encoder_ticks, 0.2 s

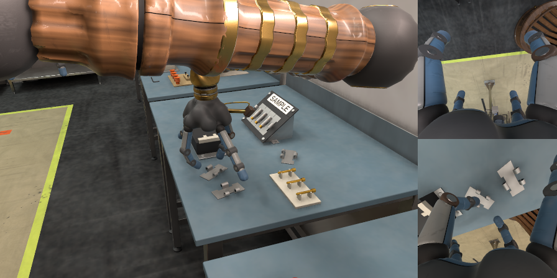R joints 38 81 -104 113 75 -81 -85, 585 -92 61, 0 0 -100, -95 31 0, 54, tips 0 -37 179, 146 0 157, 0 36 179, -143 0 160. L joints -22 87 83 120 -91 -97 -8, 503 523 257, 0 0 -100, 0 -100 0, 195, tips 0 110 179, 110 0 179, 0 -110 179, -110 0 179. Torso joints 407. Base. Camera -27 -573 521, 70 55 -46, 60 -80 -4
2481,2967,862,3337,2904,1131,1086,54,0,-37,179,146,0,157,0,36,179,-143,0,160,1798,3041,2992,3410,1014,940,1961,195,0,110,179,110,0,179,0,-110,179,-110,0,179,407,0,0,2048

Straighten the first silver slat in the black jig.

2489,2978,860,3309,2919,1144,935,54,0,-37,179,146,0,157,0,36,179,-147,0,156,1798,3041,2992,3409,1014,940,1961,195,0,110,179,110,0,179,0,-110,179,-110,0,179,407,0,0,2048
